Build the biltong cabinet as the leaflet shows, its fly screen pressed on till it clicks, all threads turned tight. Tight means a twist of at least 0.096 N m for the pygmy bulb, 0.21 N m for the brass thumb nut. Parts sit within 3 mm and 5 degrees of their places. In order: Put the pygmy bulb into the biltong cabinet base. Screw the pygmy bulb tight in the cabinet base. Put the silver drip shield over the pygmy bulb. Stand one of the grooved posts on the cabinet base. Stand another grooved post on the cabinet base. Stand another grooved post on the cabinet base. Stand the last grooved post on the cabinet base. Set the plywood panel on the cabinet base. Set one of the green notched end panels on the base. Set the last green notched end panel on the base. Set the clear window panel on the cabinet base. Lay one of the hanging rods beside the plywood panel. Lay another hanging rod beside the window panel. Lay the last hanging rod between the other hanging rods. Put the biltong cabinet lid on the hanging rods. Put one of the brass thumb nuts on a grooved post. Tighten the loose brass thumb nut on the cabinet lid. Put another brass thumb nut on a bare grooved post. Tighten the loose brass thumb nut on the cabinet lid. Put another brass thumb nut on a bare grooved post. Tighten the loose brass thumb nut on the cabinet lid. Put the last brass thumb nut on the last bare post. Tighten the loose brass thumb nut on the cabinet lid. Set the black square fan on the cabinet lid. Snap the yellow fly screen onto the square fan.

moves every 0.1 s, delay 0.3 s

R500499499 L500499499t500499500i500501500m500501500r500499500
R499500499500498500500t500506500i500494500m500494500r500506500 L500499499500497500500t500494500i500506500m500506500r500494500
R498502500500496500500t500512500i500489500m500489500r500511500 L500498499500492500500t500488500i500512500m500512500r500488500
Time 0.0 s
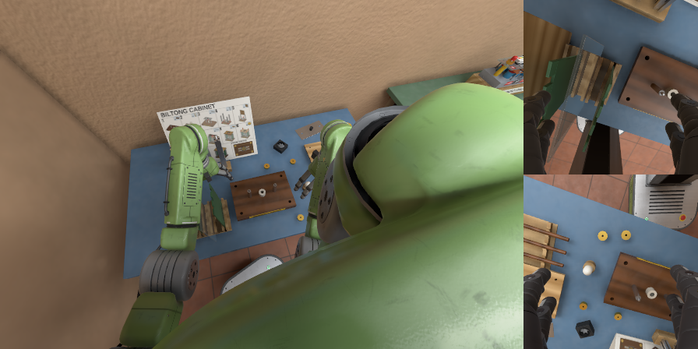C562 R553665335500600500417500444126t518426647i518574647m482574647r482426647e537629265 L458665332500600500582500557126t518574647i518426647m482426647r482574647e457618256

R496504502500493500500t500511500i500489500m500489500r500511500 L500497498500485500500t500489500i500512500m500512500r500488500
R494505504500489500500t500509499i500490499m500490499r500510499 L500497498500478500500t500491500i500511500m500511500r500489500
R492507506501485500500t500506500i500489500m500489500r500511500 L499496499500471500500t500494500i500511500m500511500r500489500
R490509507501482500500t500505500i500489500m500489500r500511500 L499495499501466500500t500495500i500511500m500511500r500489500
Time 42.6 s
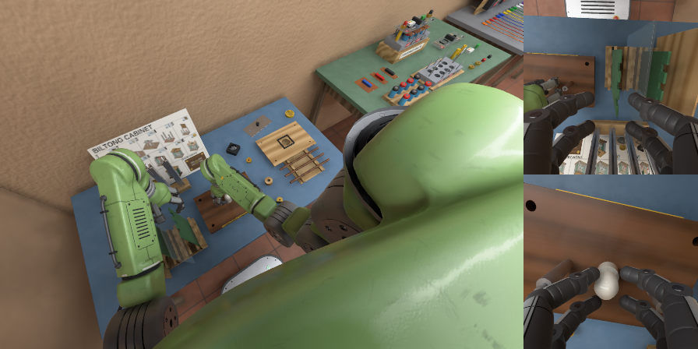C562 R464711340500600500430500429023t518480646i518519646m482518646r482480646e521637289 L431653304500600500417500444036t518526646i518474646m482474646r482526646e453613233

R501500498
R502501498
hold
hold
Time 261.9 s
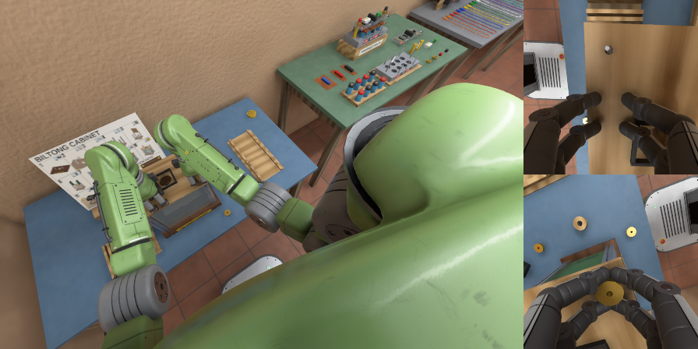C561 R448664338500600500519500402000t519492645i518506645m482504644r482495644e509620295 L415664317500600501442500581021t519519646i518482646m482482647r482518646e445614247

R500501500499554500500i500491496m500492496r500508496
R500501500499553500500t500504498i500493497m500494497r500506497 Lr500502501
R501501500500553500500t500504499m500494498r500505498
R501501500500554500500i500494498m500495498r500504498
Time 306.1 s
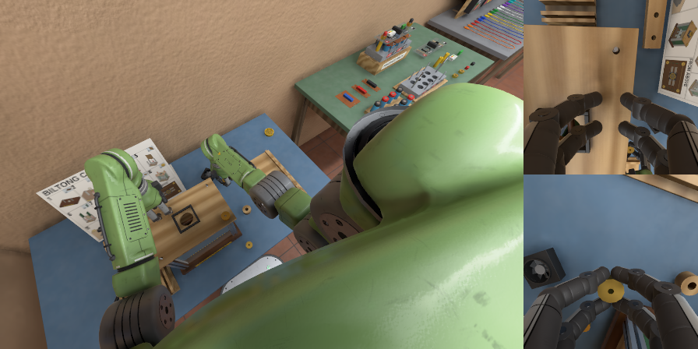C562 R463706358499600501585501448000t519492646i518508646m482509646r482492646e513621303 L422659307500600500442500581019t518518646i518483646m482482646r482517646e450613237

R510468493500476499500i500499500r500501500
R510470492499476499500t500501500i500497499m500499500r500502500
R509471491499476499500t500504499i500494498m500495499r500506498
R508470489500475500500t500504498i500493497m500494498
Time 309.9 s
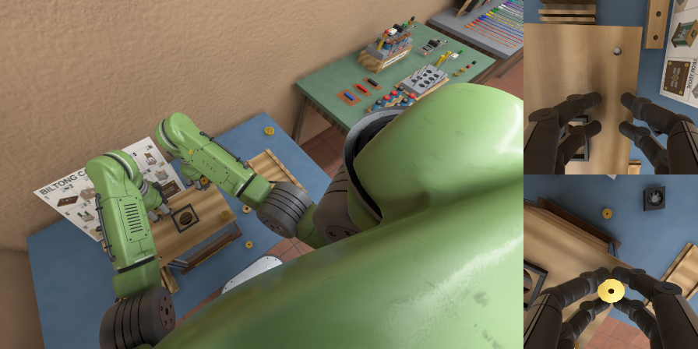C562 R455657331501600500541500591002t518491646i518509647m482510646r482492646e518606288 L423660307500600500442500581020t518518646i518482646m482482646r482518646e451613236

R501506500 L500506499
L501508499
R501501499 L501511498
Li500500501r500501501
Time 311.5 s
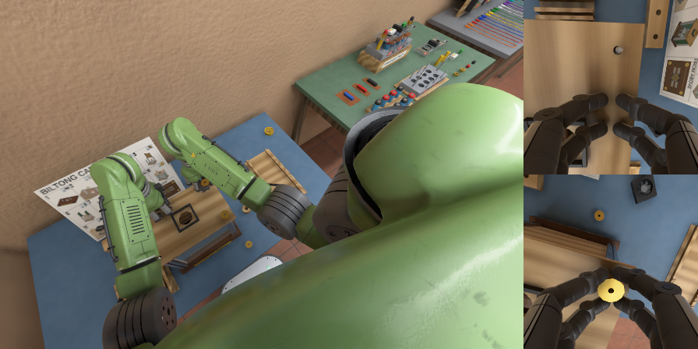C561 R454660331500600500563500578002t518491646i518509647m482510646r482491646e517610289 L422662308499600501442498581008t518513644i518489644m482489644r482511644e450615237

Lt500511503i500492502m500492502r500505501
Lt500505501i500496501r500498500
Lt500502500m500496501r500496499
Lt500492498i500498501m500497501r500496499
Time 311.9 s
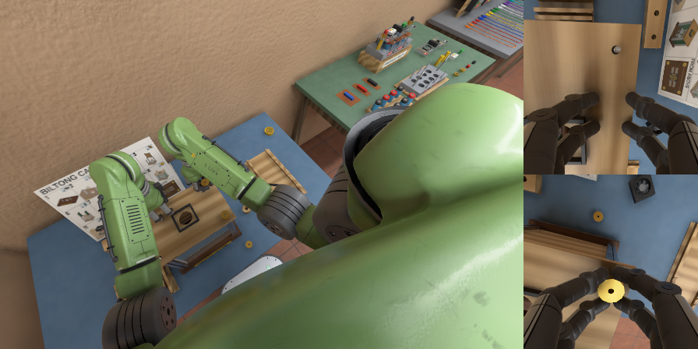C562 R454660331500600500563500578002t518491646i518509647m482510646r482491646e517610289 L422661308499600502441498581029t518524649i518479648m482480647r482522648e450614237

R500499500 L501501498t500491497i500499501m500498501
L501499498t500493498i500500501
L501498498t500496498m500499500
Li500501500m500501500
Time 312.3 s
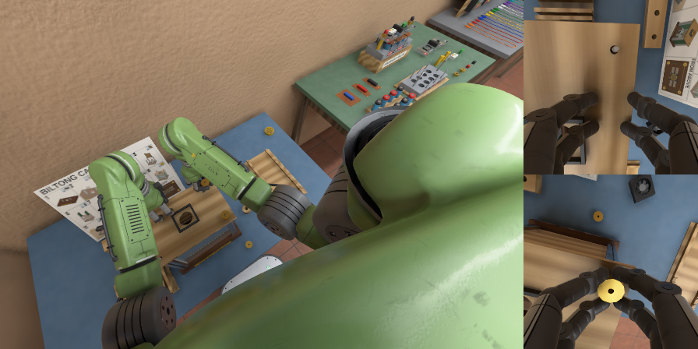C562 R454660331500600500563500578002t518491646i518509647m482510646r482491646e518610288 L422661308499600501442498581030t518524649i518478647m482479647r482519647e450614237

R501499499 L501498499i500503499
L501499499i500504498m500503499
L501502499m500503499
L501506499
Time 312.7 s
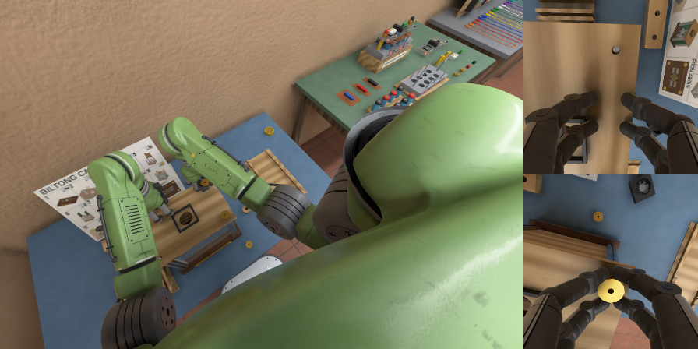C562 R454660331500600500563500578002t518491646i518509647m482510646r482491646e518610288 L423660307499600501442499581024t518518646i518479648m482479648r482519647e451614236

L501507499
L500508498m500501500
L500510498
L500512499i500500501r500499500
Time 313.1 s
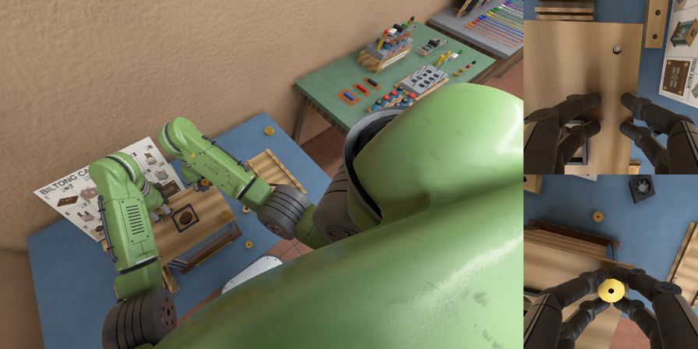C562 R454660331500600500563500578002t518491646i518509647m482510646r482491646e517610288 L423661307499600501442498581020t518518646i518482646m482481646r482519647e451614236

R500499500 L500513499m500501501
R500499500500505500500 L500514498
R500499500500523500500
R499499500500541500500
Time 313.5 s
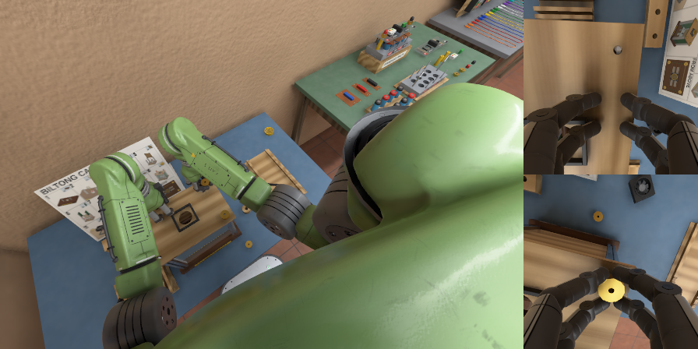C561 R454660332500600500563500578003t518491646i518510647m482510646r482491646e517610289 L422662308499600502442498581020t518518646i518482646m482481646r482519646e450615237

R499499500500550500500 Lm500501502
R500499500499552500500 Li500499502
R500499500499552500500
R499499500500547500500 Lr500498500
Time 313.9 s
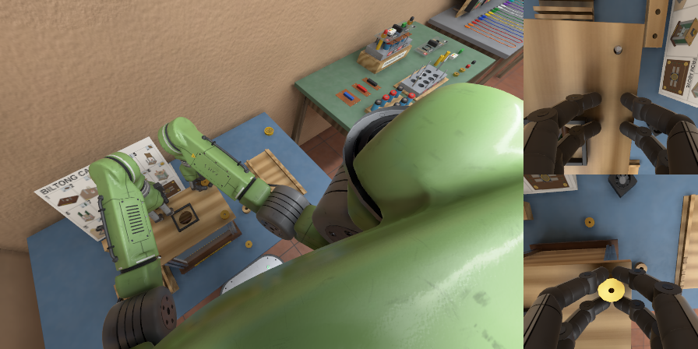C561 R454660332500600501588500547003t518491646i518509647m482510646r482492646e516611289 L422662308499600502442498581020t518518646i518482646m482481646r482519646e450615237

R499500500500529499500 Lm500501502
R499499499500511499500 Li500499503r500498501
hold
Li500498503
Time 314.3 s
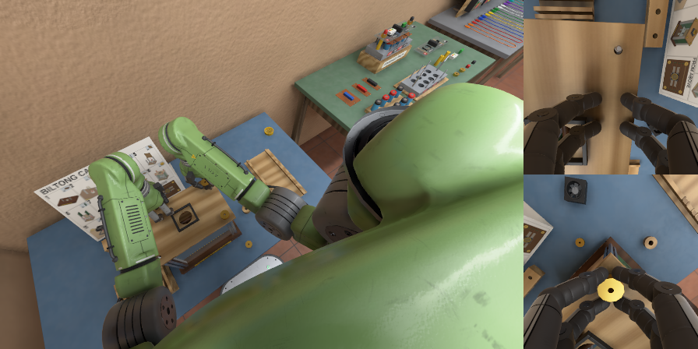C561 R454660332500600500598500481003t518491647i518509647m482510646r482491647e516615290 L422661308499600502442498581019t518518646i518483646m482482646r482519646e450615237

R500500500500505500500 Lm500501502r500498500
R500500500500523500500
R499499500500541500500
R499499500500550500500 Li500497502
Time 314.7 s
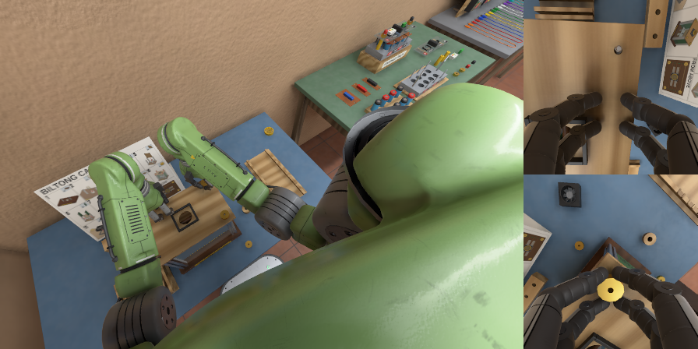C561 R454660332500600500597500476003t518490647i518509647m482510646r482491647e515615290 L422661308499600502442498581019t518518646i518483647m482482647r482518647e449615237

R499500500500552500500 Lm500500502
R499500500500552500500e499505501
R499499500500552500500 Li500496503
R499500500500552500500e499501500 Li500495502
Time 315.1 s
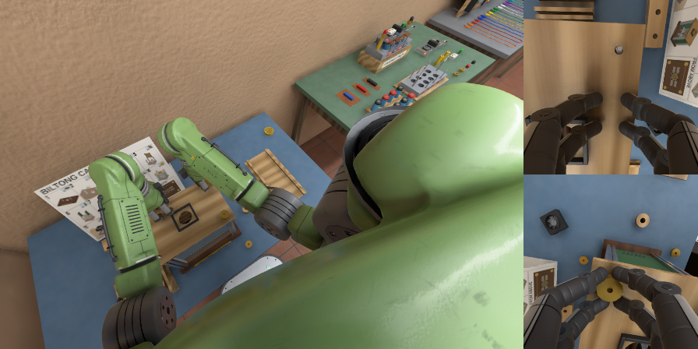C561 R454660332500600500568500426003t518490647i518509647m482510646r482490647e515618290 L422661308499600502442498581018t518518646i518483647m482483647r482518647e450615237

R499500500500552500500e500499500 Lm500499501
R500500500500551500500e500498500 Lr500499499
R500500500499551500500e499500500 Li500494502
R500500500499551500500e499499500 Lm500499502
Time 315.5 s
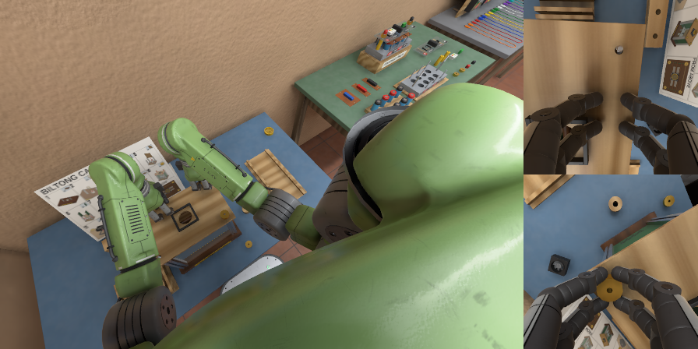C561 R454660332500600501498501400003t518490647i518509647m482510646r482490647e514621291 L422662308499600502442498581018t518518646i518484646m482483647r482517647e450615237

R499500501500551500500e499499500 Li500494503r500501500
R499500500500551500500e499500499
R500500500500552500500e500500499
R500500500500552500500e500500499 Li500493504m500498503
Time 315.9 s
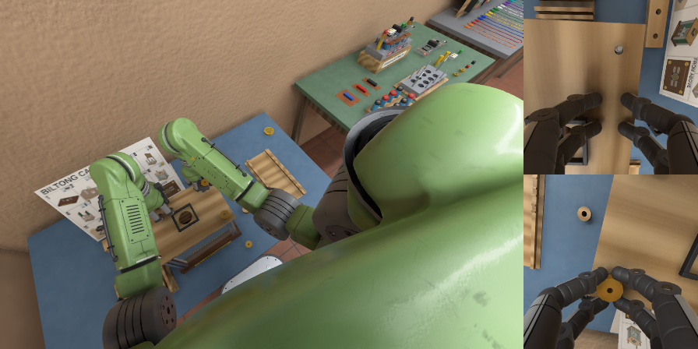C561 R454660332500600500430500428003t518490647i518509647m482510646r482490647e515620291 L422662308500600501442499581019t518518646i518483646m482482646r482516646e450615237

R500500500500551500500e499500500
R500500500500551500500e499500500
R499500500500552500500e499500500
R499500500500552500500e499499500 Li500493503
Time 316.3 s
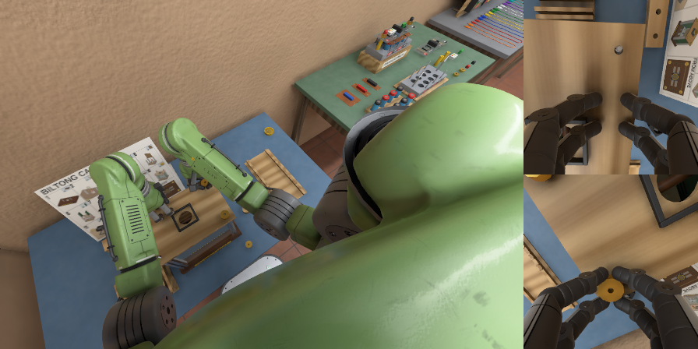C561 R454660332500600500400500495003t518491647i518509647m482511646r482491647e515620291 L422662308499600501442499581019t518518646i518483646m482482646r482517646e450615237

R500500500500547500500t501500500r500500499e500498499
R500503500500528500500t500498500i500502500m500501500r500498500
R499505500t500494500i500505500m500505500r500493500 Li500492504
R499503500t500492500i500508500m500507500r500491500
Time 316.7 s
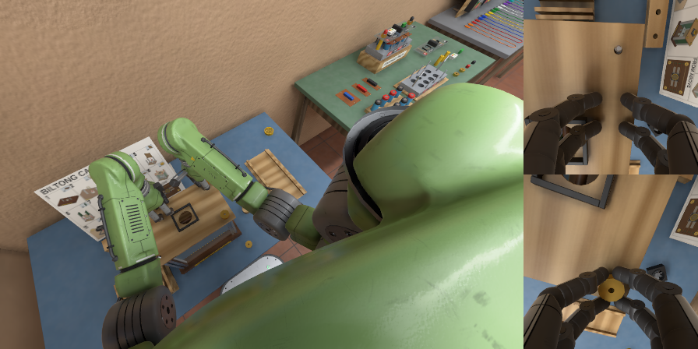C561 R454660332500600500424500565003t518491646i518510647m482511646r482491647e514620291 L422662308499600501442499581019t518518646i518483646m482482646r482517646e450615238

R500500501500495500500t500493500r500491500 Lm500497503
R499499502500476500500i500505500m500505500r500495500
R499500502499456500500i500502500m500502500 Li500491503
R499501501499447499500
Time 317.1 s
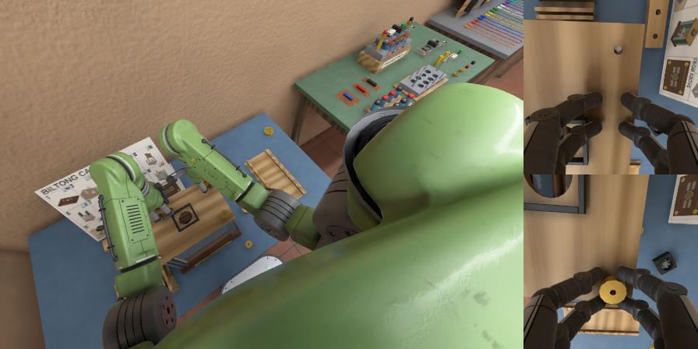C561 R454661332500600500434500576015t518484646i518515647m482516646r482485646e514621291 L422662308499600501442498581019t518518646i518483646m482483646r482517646e449615238

R499500501500445500500m500499500 Li500491503
R499500501500445500500
R500501501500445500500 Li500490503
R499501501500446500500
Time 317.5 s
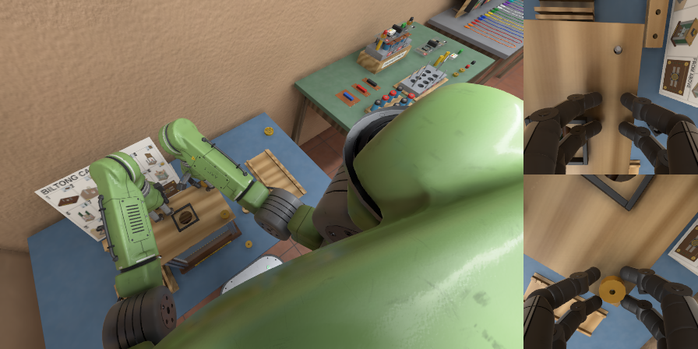C561 R454661332500600500403500523021t518482646i518518647m482519646r482482646e515618291 L422662308499600501442498581019t518518646i518483647m482482647r482517646e449615238

R499501501500445500500 Lm500497502
R499500501500445500500
R499500501500446500500
R499500502500445500500
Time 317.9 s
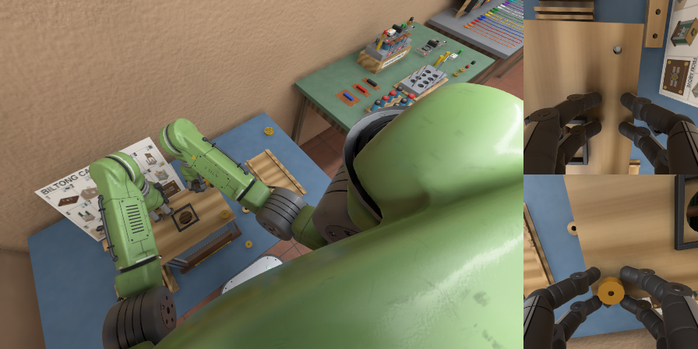C561 R454661332500600500416500445021t518482646i518518647m482518646r482482646e516615290 L422662308499600502442498581019t518518646i518482647m482482647r482517646e449615238

R499501501500445500500
R499501501500446500500
R499500501500446500500
R500500501500445499500e500498500
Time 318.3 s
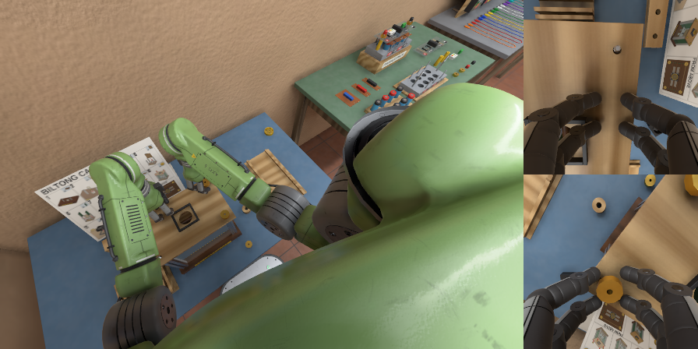C561 R454661332500600500482500402021t518482646i518518647m482518646r482482646e516612289 L422662308499600501442498581020t518518646i518482646m482482646r482517646e449615238

R499501500500445499500
R499501501500445500500e500501500
R499500501500445500500e500501500 Lm500497503
R500501501500446500500e500502500
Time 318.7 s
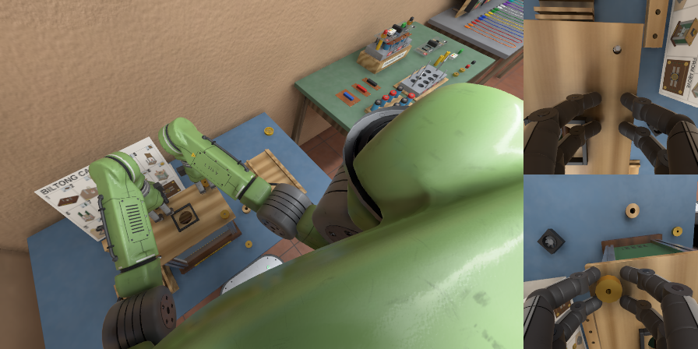C561 R454660332500600500558500419021t518482646i518518647m482518646r482482646e517609289 L422661308499600501442498581020t518518646i518482646m482482646r482517646e449614238

R499501501499445500500
R499501501499445500500 Li500490504
R499500501500445500500
R500501501500446500500
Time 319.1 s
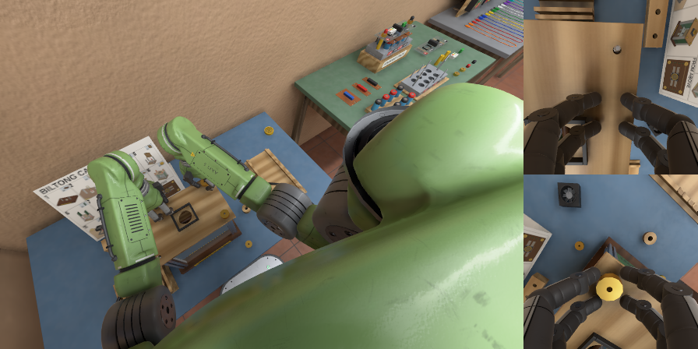C561 R454659332500600500599500485021t518482646i518518647m482518646r482482646e517608289 L422661308499600502442498581020t518518646i518482646m482482646r482517646e449614238

R499500501500445500500
R499500501500445500500
R499501501500450500500t500503500i500496500m500497500r500502500
R499501501500470500500t500505500i500495500m500496500r500504500
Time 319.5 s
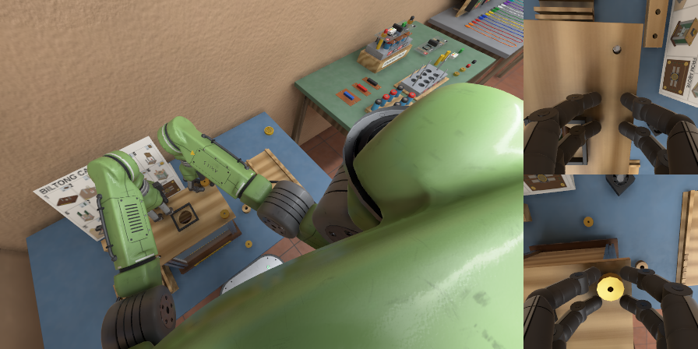C561 R454659332500600500579500561021t518482646i518518647m482518646r482482646e517605289 L422661308499600501442498581020t518518646i518482646m482482647r482517646e449614238

R499502501i500495500m500496500
R499503501500498500500t500505500i500494500m500496500r500504500
R499504501t500504500i500499499m500496500r500504500
R499504501i500500499m500496500r500504500
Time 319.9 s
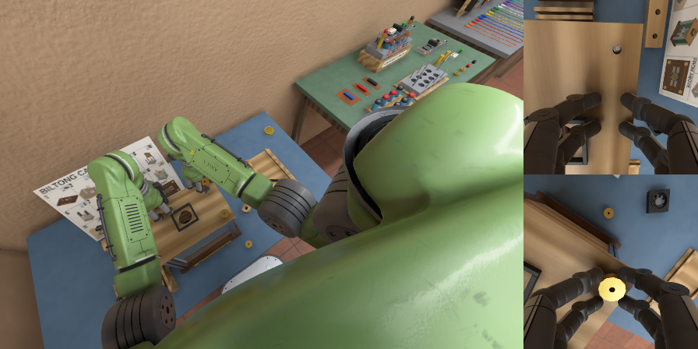C561 R454659332500600500534500594014t518485646i518515647m482515646r482484646e517602289 L422661308499600501442498581020t518518646i518482647m482482647r482517646e449614238

Rt500502499i500495498m500498499r500502499 Lm500498502
R500502501t500504498i500489497m500493497r500506497
Rt500508497i500485495m500489495r500510496
Rt500509496i500485494m500488494r500511495
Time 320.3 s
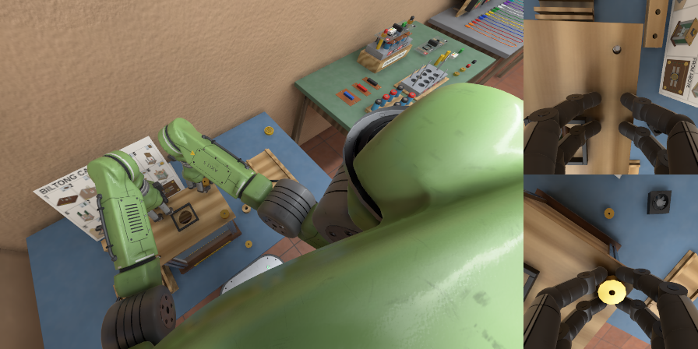C561 R454660332500600501533500594009t518489647i518514646m482511647r482488646e517602289 L422661308499600501442498581020t518518646i518482647m482482647r482517646e449614238

R499502500t500511495i500484493m500488494r500511495
R499502500499506500500t500512494i500481491m500487494r500512494
R499502500499525500500m500488495r500511495
R499502500500544500500i500482492m500487494r500511495
